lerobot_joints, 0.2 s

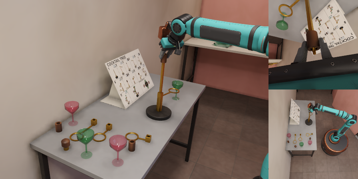R joints -4 -8 98 -13 57 23, 698 1 357, 56 -16 -81, 27 96 0, 31. Camera -118 902 707, 69 -59 -42, -64 -77 4
{"j1.pos": -4.0, "j2.pos": -7.9, "j3.pos": 97.8, "j4.pos": -13.4, "j5.pos": 56.8, "j6.pos": 23.3, "grip.pos": 28}

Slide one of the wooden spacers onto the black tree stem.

{"j1.pos": -5.3, "j2.pos": -11.1, "j3.pos": 104.5, "j4.pos": -22.2, "j5.pos": 43.7, "j6.pos": 30.8, "grip.pos": 27}
